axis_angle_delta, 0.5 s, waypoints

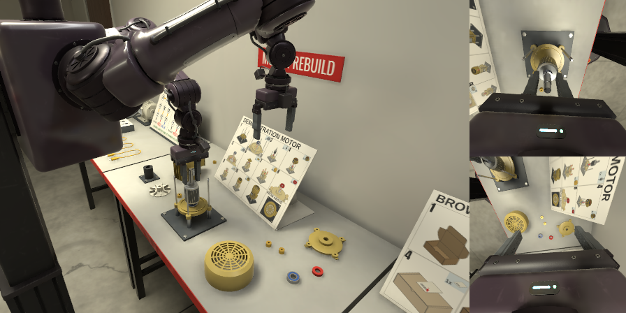R 504 -250 354, 0 0 -100, 98 -18 0, 110. L 359 -40 163, 0 0 -100, -98 18 0, 34. Base. Camera -110 -711 635, 64 64 -43, 71 -70 2

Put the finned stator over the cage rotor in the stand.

right position: 0.0 0.0 0.0; rotation: -0.84 -0.54 0.00 0.1
left position: 0.1 0.2 4.4; rotation: 0.03 0.18 0.98 0.5
base: 0.0 0.0 0.0
